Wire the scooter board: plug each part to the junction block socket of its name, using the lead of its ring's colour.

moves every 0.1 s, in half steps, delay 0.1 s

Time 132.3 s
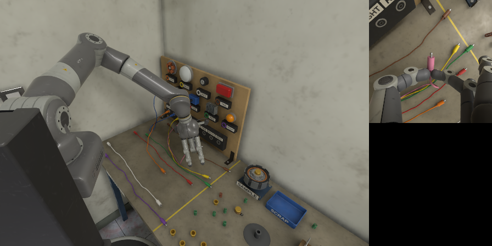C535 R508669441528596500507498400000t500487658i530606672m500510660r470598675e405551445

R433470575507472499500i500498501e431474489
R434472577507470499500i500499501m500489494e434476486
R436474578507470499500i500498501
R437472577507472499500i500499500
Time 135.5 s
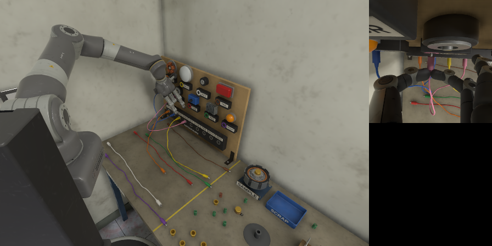C535 R476648519519592534566514426000t500487658i530596676m500510660r470595677e390546442

R506486500504502496500
R508490503
R511494506
R514496507
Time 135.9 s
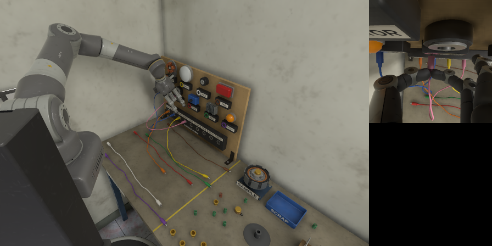C535 R476646519520591536566514426000t500487658i530596676m500511661r470595677e388545441

R515496508
R515496508
R516496510
R521496511
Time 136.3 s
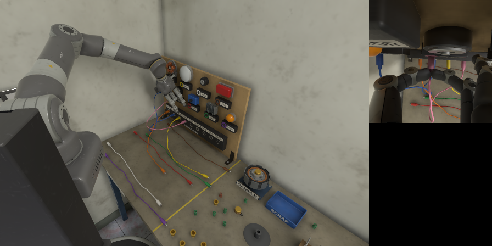C535 R477646520520591536566514426000t500487657i530596676m500511661r470595677e390545442

R522498513
hold
R522496513
R523496511
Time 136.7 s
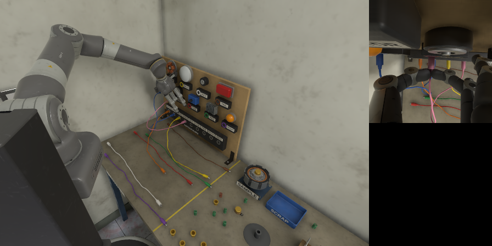C535 R477646520520591536567514427000t500488657i530596676m500511660r470595677e390545442

hold
Ri500499500
R517496507t500504498i500506497m500492495r500508496
R504496499t500499500i500517491m500499498r500520488
R490494485t500495501i500528482m500504500r500521488
R471494467499502499500t500495501m500505500r500516490
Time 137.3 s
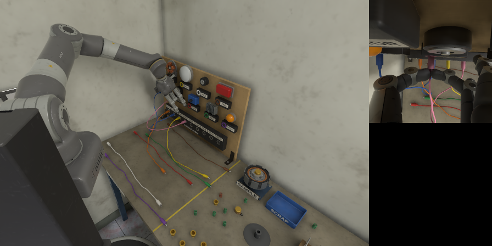C535 R477646520520591536566514426001t500487657i530602673m500511660r470602673e389545442

R451496442496508498500i500519486m500506501r500514489
R438496430496516498500i500508493m500503500r500507494e420482470
R445502429493526498500t500499500i500503497m500501500r500505496
R459508432493534498500t500501500r500506495
